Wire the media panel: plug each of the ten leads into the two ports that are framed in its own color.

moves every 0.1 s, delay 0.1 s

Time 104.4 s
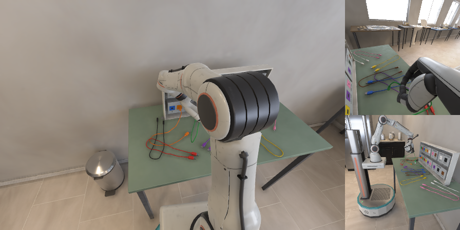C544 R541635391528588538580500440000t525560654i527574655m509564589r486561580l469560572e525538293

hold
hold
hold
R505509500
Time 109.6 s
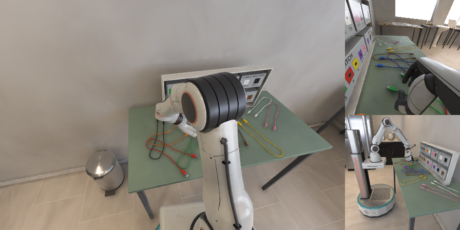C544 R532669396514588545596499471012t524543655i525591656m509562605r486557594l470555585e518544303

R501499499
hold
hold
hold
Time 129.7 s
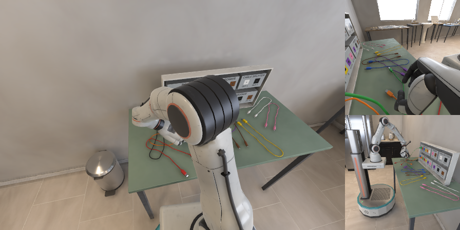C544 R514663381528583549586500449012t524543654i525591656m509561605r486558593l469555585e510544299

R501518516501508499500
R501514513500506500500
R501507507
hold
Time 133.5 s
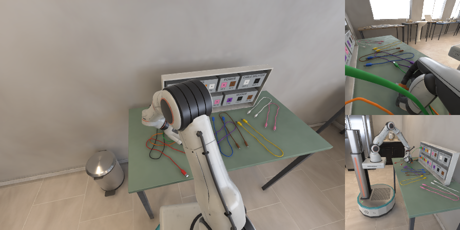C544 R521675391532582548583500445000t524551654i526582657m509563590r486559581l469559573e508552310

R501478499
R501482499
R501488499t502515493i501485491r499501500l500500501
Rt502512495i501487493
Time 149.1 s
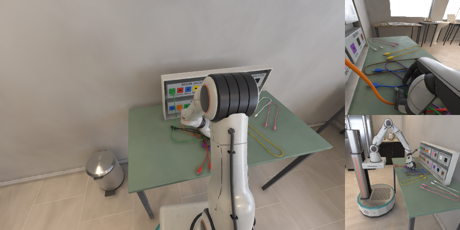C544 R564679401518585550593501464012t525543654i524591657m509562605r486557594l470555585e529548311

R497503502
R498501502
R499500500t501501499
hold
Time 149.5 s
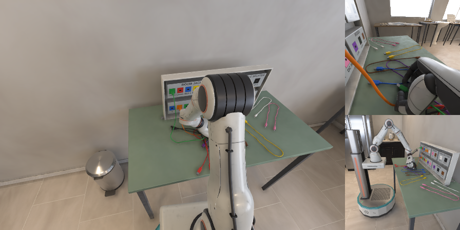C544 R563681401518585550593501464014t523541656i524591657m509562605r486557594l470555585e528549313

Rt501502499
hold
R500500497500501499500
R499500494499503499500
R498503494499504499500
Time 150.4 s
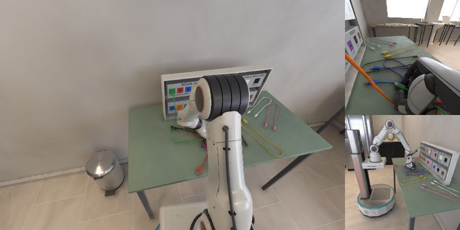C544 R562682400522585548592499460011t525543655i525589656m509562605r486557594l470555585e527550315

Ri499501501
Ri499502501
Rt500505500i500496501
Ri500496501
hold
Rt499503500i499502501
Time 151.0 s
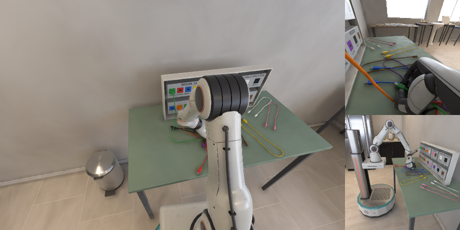C544 R562682399522585548591499460006t525547655i525587656m509562605r486557594l470555585e527550315

Ri499503500
Rt499502500
Rt499503500
Rt500504500
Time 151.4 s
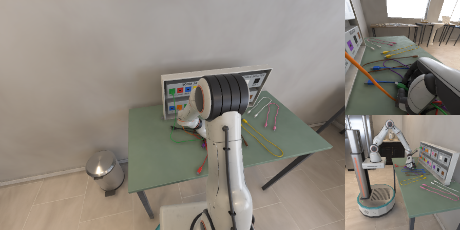C544 R562683400522585548592499460004t525550655i525589655m509562605r486557594l470555585e527550315

hold
Rt500503499
hold
Rt499503500
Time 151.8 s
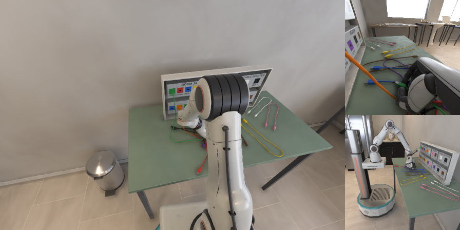C544 R562683400522585548592499460001t525553654i525589655m509562605r486557594l470555585e527550315

hold
hold
Rt500498500
Rt501508495i501491497m500500498r500500498l500501498
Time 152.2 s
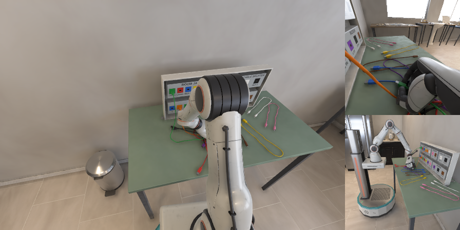C544 R562683400522585548592499460000t525555655i525589655m509562605r486557594l470555585e527550315

Rt502518489i503482492m500499495r500500496l501500496
Rt503525485i504476487r500500496l501501496
Ri504478488m500500495r500500496l501501496
Rm500500495r500500496l501501496
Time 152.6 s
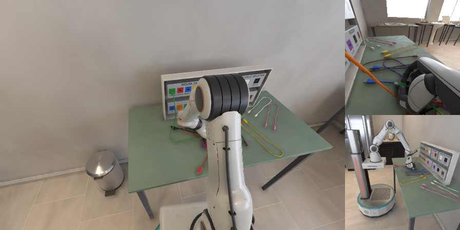C544 R562683399522585548592499460000t524557653i538583654m509561600r486557589l470556580e527550315

Rt504524486i492481490r500500496
Rm500500496r500501496l500501497
Ri494480489m500500496r500501496l500501497
Rt506524486i497477487m500500496r500501496l500501497
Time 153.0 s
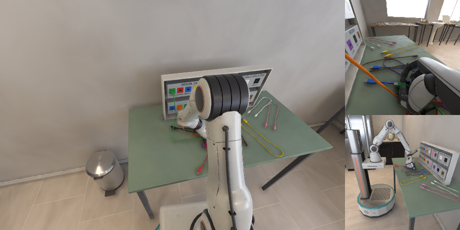C544 R562683399521585548591500460000t523558653i532585656m509561594r486558584l470558576e527550315

Rm500501496r499501496l500501497
hold
Rt507525485i504475485m500502498r499502498l500501498
hold
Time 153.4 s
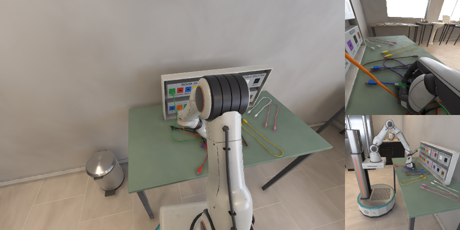C544 R562683400522585548592500460000t521557654i525586656m509563590r486559581l469559573e527550314

hold
Rm500501499r500502499
R500501498
R499496498501500501500
R498492498501499503500
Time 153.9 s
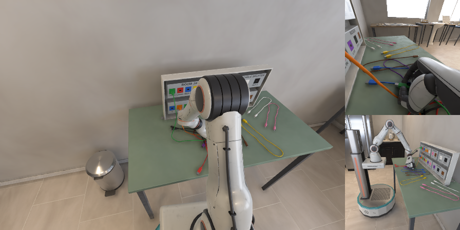C544 R562682399521585548592500460000t521557654i525586656m509564589r486561580l469559572e527549314

R497493499501499505500
R496497499501499507500
R496498500501498507500
R496498499501498507500
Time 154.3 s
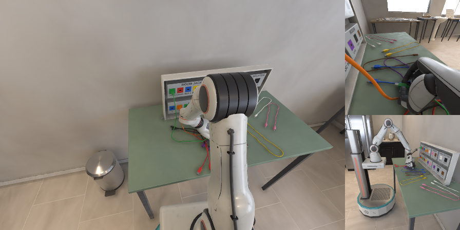C544 R560680400513586550592509462000t521557654i525586656m509564589r486561580l469559572e529546310

R496499499502498507500
R496499499502498507500
R496499499501498507500
R496499500501498507500
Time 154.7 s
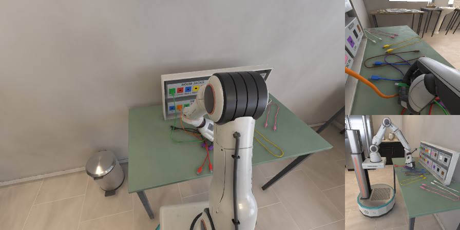C544 R557680400503585552592519465000t521557654i525586656m509564589r486561580l469559572e531544306

R495500499501498507500
R496501499501498507500
R498504499
R499507499500500502500t507524485i505476486
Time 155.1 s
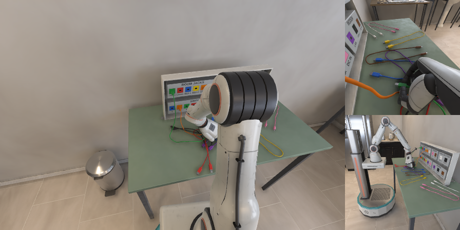C544 R555681400494584553590527467000t521557654i525586656m509564589r486561580l469559572e532543304

R500506499500500501500t505513491i503484491m500499505r500499502l501499502
R502504499t504495499i501498498m500497511r500498505l501497508
R505504499t503485502i499506500m500499510r500497512l501498507
R506503499t502484503i499509502m500500506r500497511l501498509
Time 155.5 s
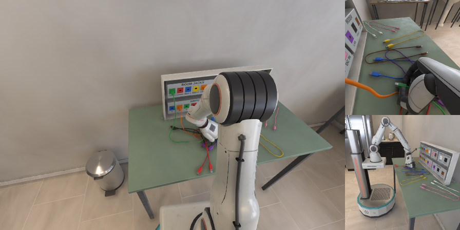C544 R556681400494584553590527467000t523553653i526583654m509561596r486559584l469557577e532543304

R507501498t501486502i498511503m500500505r500499507
R508501498t500496499i498511503m500500506r500500503l501499504
R508502498t500501499i498510503m500500509r500500502l500500502
R508502498i498509503m500501507r500500501
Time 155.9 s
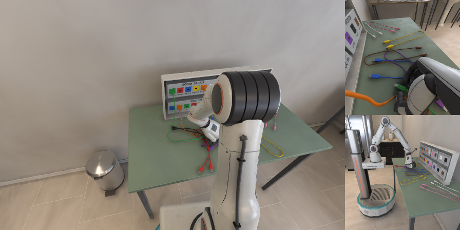C544 R558681400494585553590527467015t525540655i525590655m509561605r486557593l470555584e534543304

R508502497i498508503
R508502497i498507503
R506502497
R505503498
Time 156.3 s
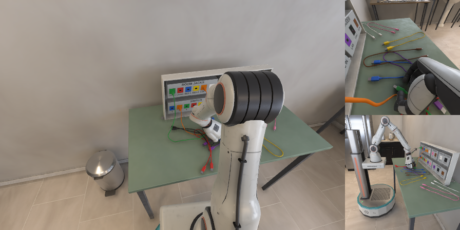C544 R561681399494585553590527467015t525541655i524593657m509562609r486557594l470556585e534542303

Rm499501500
Ri499505502m499501499
hold
Ri499504502m500500498
R502500499i500502501m500500498
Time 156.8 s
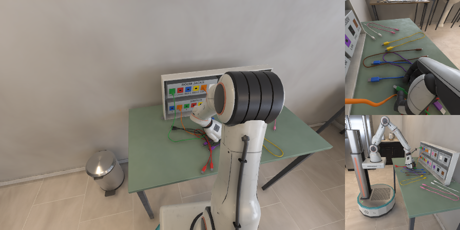C544 R561681399494585553590527467016t525541655i524593657m508562607r486557594l470556585e535542304

R502493499500499500500t500508497i501493497m500499496r500500498l501500498
R501488499500498497500t500501499i500499499m500500499r499500500l501500500
R500488500499497493500t500509497i501490496m500500497r500500498l500500498
R500493500498496491500t500497501i500500501m500500501r500500501l500500501
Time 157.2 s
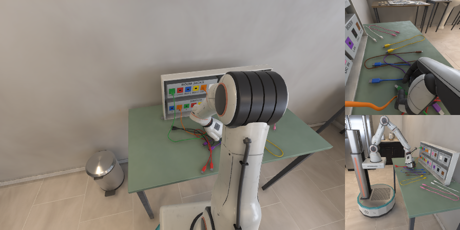C544 R561677399497585552593522469009t525545653i525590655m509562604r486557593l470556584e534541301

R499496501498496490500t500505499i501493498m500500498r500500498l500500499
R499496501499496489500t500495502i499504502m500500502r500500501l501500501
R499495501499496489500
R500496501498496489500
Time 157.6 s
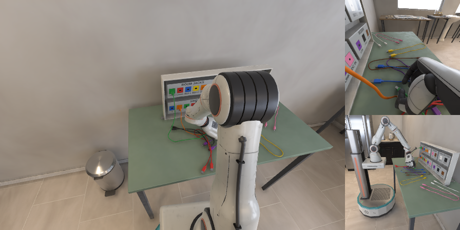C544 R562675399507587550597506475010t525544654i525589656m509562605r486557593l470555584e531543303

R500496501498496490500l500500501
R499497500498497491500
R499497500499497492500
R500498500500498494500
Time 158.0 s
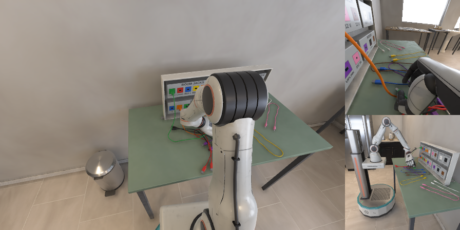C544 R562674400517586547598492480013t525542655i525591656m509562605r486557594l470555585e528544306

R500499499500499497500
R500499499
hold
hold
R500500499501503502500t500502500
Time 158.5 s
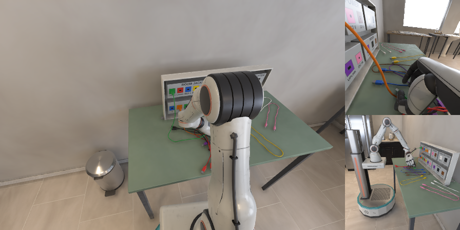C544 R562674400519586547598489481013t525542655i525591656m509562605r486557594l470555585e528544306

R500501499501506504500t500506498i501495498m500500499r500500499l501500499
R501502499501509506500t500502500i500498500m500500501r500500501l501500500
R501503499502510507500t500506498i501494498m500500499r500500499l500500499
R500510500502507505500t501512495i502489495m500500496r500500496l500500497
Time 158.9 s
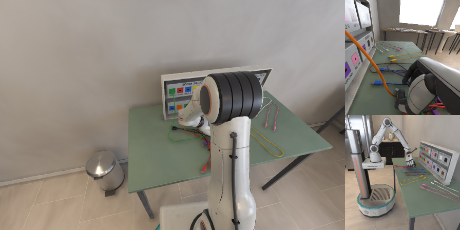C544 R562675399518586547596496471008t525546654i525588656m509561605r486557594l470555584e528545308

R500517499500504503500t500498501i500500501m500500501r499500500l500500501
R500520499500502502500r500500502
R500516499
R501512498t498493504
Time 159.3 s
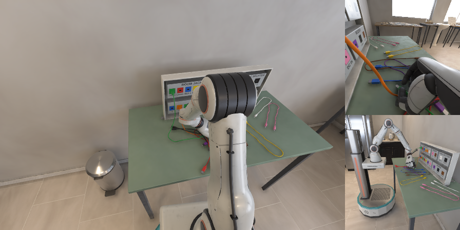C544 R562681400517586548594501465002t527551651i525587656m509561606r486557594l470555585e528548312

Rt496491506
Rt494490507
Rt493489508
R501508499t492485509i499503500
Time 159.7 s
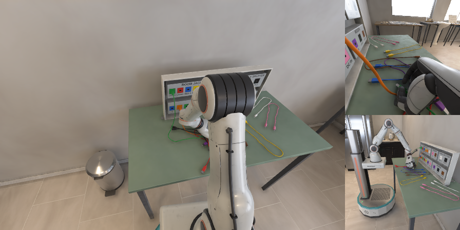C544 R561681400516586548594501466003t529550650i525588657m509561606r486557594l470555585e528548312

R501505499t491484509
R501502499t490482510
R500502499498502499500t490483509
R498500500499504498500t499500500
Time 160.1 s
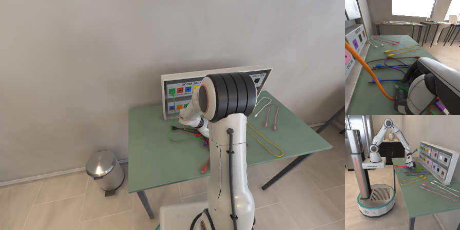C544 R561681400516587547594501466017t522537657i524591657m509561606r486557594l470555585e528548312

R497501500499505499500t502504498
R497505500499504499500t504507496
R499509500t503505497
R500512499t502505498
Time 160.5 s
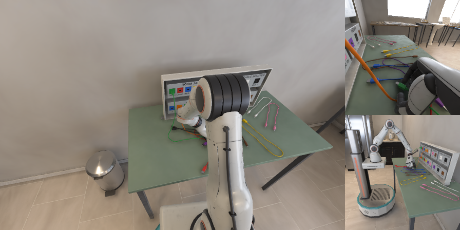C544 R561682400521587544591499459016t523539655i524591657m509561606r486557594l470555585e526550315

R501511499500500500500
Rt500504499i501494498m500500498r500500498l500500498
Rt500510497i502487495m500500495r500500496l501500496
Rt500517494i503482492r500500496
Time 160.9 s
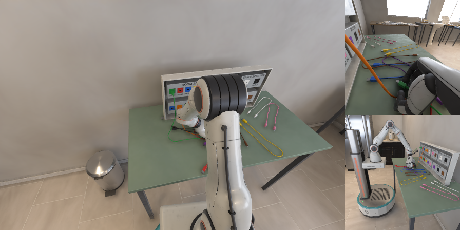C544 R560683400520587545592500460012t525542653i525589655m509561606r486557594l470555585e526551316

Rt500514496i502487495m500500495r500500496l501501496
R502506499t499511498i501491498m500500495r500500496l501501496
Rt499509499i501493499r500500496
R502503499t499505500i501496500m500500496r500501496l501501497
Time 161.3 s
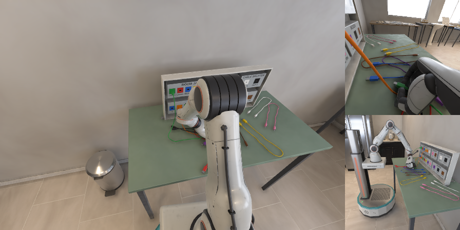C544 R560684400520588544592499460000t527549651i526579653m509561598r486557589l470556579e526551316

R502502499t498502501i500498501m500500496r500501496l500501497
Rt497498502i499502502m500500496r500501496l500501497
Rm500501497r500501496l500501497
Rt498499502m500501502r499501500l500500501
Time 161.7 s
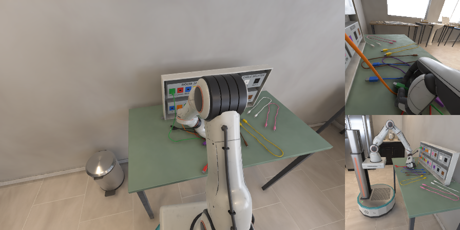C544 R561684400520587545591499460001t526549652i526580655m509561593r486558584l470558575e526551315

Rm500500506r500500504l500499504
Ri500500501m500500507r500499506l501498506
Rm500500506r500499505
R501503499
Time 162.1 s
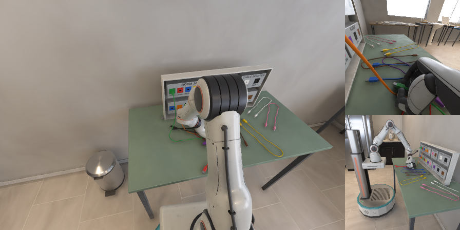C544 R561683400521587545591499459001t526549653i526581655m509562598r486558587l469557579e526551315

R501502499
Rt499505499i501495498l500500501
Rt501515495i503486493m500500498r500500498l500501499
Rt502524489i504478487m500500496r500501496l500501497
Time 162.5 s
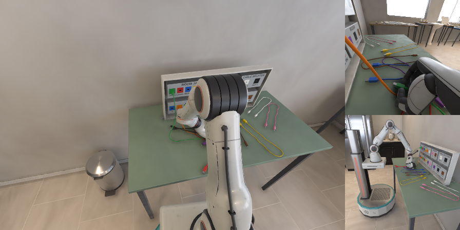C544 R560683400521587545591499459000t526549653i526579656m509562601r486558590l470556581e526551315

Rt502526487i504477485m500500496
Ri504476485m500500496r500501496l501501497
Rt502526487m500500496r500501496l501501497
R502500499m500500496l501501497
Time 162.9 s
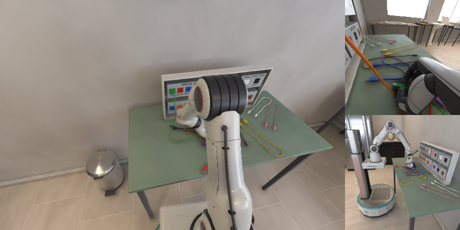C544 R560683400520587545591499459000t526550653i526579656m509562596r486559585l470557577e526551315

R501498498m500500496r499501496l500501497
R502495496
R502490493t503527486i505475484m500501497r499501497l500501498
R503486491t503525487i505476485m500502498r500502498l500501498
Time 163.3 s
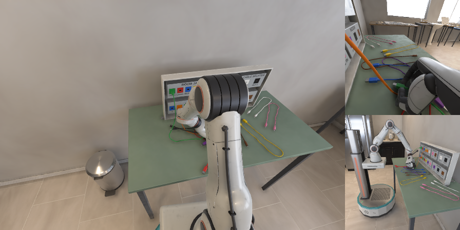C544 R561682399521587544591499459000t525551654i526579656m509562591r485560581l469559574e527549313

R503483488t503521490i504479488m500501497r500502497l500501498
R503482487t503517492i503483490m500501497r500501497l500501497
R502482488t502514494i502486492m500501497r500502498l500501498
R502486492t503517493i503483490m500501499r500501500l501500500
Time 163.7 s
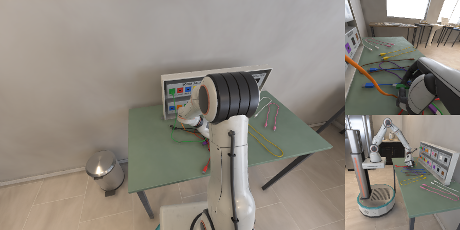C544 R562675394521587545591499460000t524551654i526579657m509564587r486561578l468560571e528544306

R502491495t503516493
R501495498t503514494i503486492m500500501
Rt503513495i503487493m500500501
R500499499m500500502r499500500
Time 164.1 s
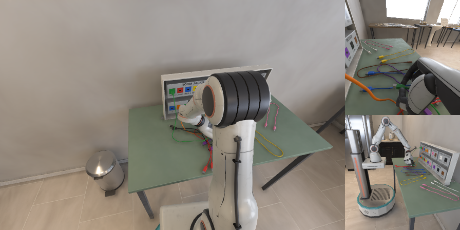C544 R562671392521587545591499460000t524551654i526579657m509564587r486562578l469560571e529543303

Rl500499501
hold
R497499499500498500500
R490498498500495499500
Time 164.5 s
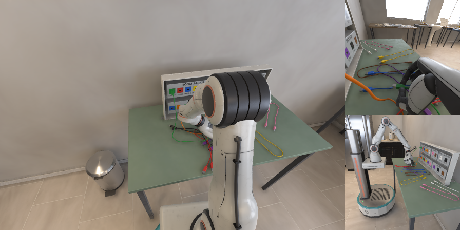C544 R562671392521587545592499460000t524551654i527579657m509565589r485562579l468559572e528542303

R484497498500492499500
R480497497500490499500
R479497497499489499500t502514494i501486492
R479497497499489499500t502513494i501487492
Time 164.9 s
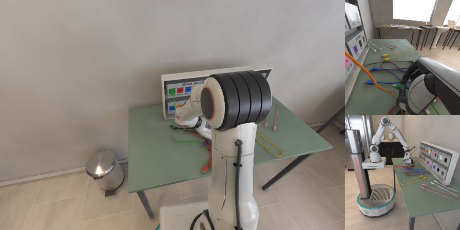C544 R555670392517587547596497472000t524551654i527579657m509565589r485562579l468559572e526541299

R479497498500489499500t502516493i502484491
R479497499500489499500t503513494i503487493
R480499503499489499500
R481502511499490498500t503514494i503486492
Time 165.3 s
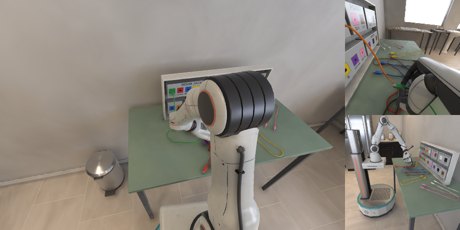C544 R545669391510587548599495488000t524551654i526579657m509565589r485562579l468559572e525539296

R485507518500491497500t502513494
R489510524500493496500
R492511526500494495500t502514494
R493512528501495496500
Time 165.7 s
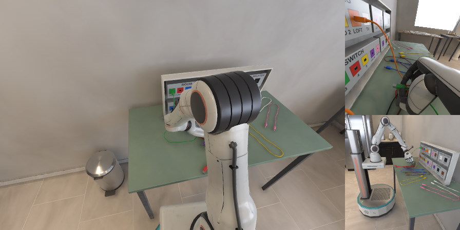C544 R538673400510587548599489500000t524551654i527579657m509565589r485562579l468559572e521544304

R494512526501497497500t503516493i503484491
R495511525501498498500t503518491i503482489
R496509522t504521490i503479487
R497508517t504524488i501477485
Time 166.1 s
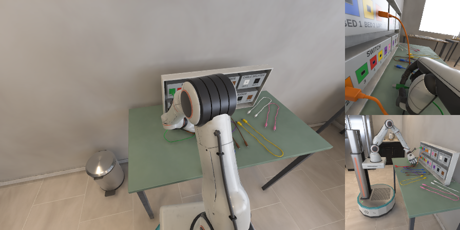C544 R535678412511586549599484505000t524551654i529579657m509565589r485562579l468559572e518551313

R498505511t505526486i504474483
Rt504524488i505476485
R500499500t504523488i505477485
Rt503519491i504480488m500500498r500501499l501501499
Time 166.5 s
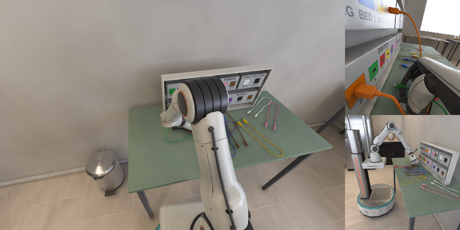C544 R534680416511586549599484505000t523551654i526579657m509565589r485562579l468559572e517553316

Rt503515493i503484491r500501498
Rt503513494i503486492r500500499
Ri502486492m500500501l501500500
R501500499
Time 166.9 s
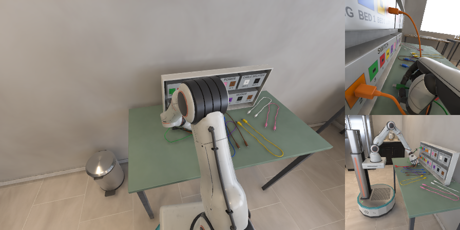C544 R534680416511586549599485505000t524551654i528579658m509565587r485562578l468560571e517553316

R501503499
R501504499
R501503500r500500501l501499501
R501502499
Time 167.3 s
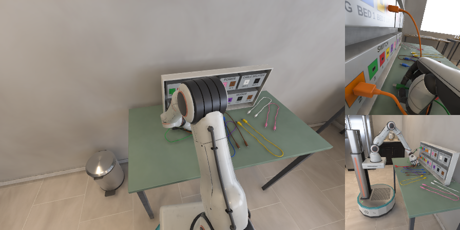C544 R534682416511586549599485505000t524551654i526579657m509565588r485562578l468560571e517554316

R501502499
R500501499t501507497i501492496
R499501499t500501500i500499500r500500499l500501500
Rt500499500i500501500
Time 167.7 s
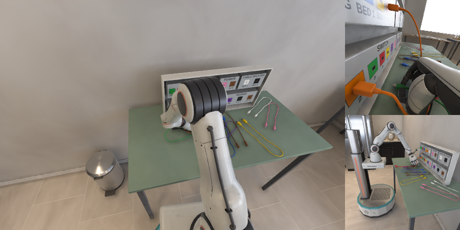C544 R534682416511586550599485505000t524551654i526579658m509565588r486562579l469559572e516554317

R498501498t500498500
R497501498t499497500i500501499
R496500498t499496500i500502499
R496499498t499490501i499509499m500498506r500499502l501497503
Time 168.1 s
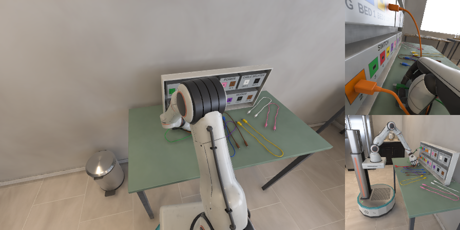C544 R533682416511586550599485505002t524550653i526582658m509565588r486562579l468560571e516554317

R496499498t500488502i499510499m500497510r500497509l502496507
R496498498t500489501i499506499m500498512r500498506l501498505
R496496499t500492502m499500509r500498509l501498507
R497495499t500495501i500499500m499500507r500498507l501499505
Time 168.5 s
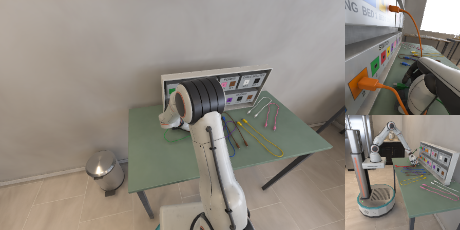C544 R531682415511586549599485505016t524539654i525591656m509562600r486559586l469557577e515554316

R497494499t500499501m500500503l501499506
R497495498t500502500m500500503r500500503l501500503
R496496498t500505500r500500502l500500502
R496497498t501505500
